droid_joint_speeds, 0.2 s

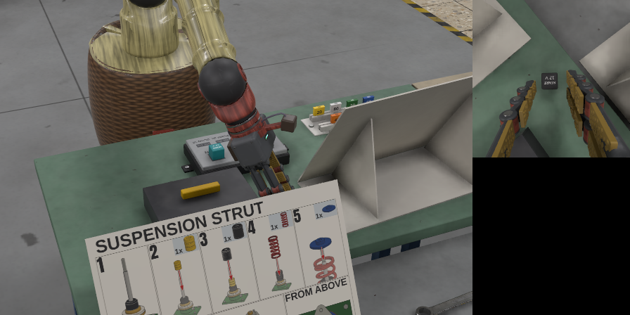R joints -2 49 12 51 28 58 107, 877 147 903, 20 41 -89, 89 -46 -1, 44. Torso joints 120. Camera 1930 -206 1745, -81 19 -55, 23 97 0

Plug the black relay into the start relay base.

[-0.03, 0.10, 0.04, -0.02, 0.03, -0.11, 0.01, 0.67, 0.000]
